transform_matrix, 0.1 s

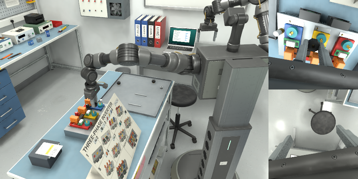R 456 -3 348, 0 0 -100, 0 100 0, 110. L 18 806 139, 1 -2 -100, -94 33 -2, 26. Base. Camera -1037 593 928, 83 -3 -55, -5 -100 -3
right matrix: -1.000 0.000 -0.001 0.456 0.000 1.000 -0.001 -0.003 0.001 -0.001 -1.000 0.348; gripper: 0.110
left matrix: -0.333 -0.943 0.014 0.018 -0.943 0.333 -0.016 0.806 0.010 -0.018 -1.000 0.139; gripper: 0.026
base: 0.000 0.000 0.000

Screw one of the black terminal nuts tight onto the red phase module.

left matrix: 0.009 -1.000 0.010 -0.029 -1.000 -0.009 -0.010 0.830 0.010 -0.010 -1.000 0.138; gripper: 0.000
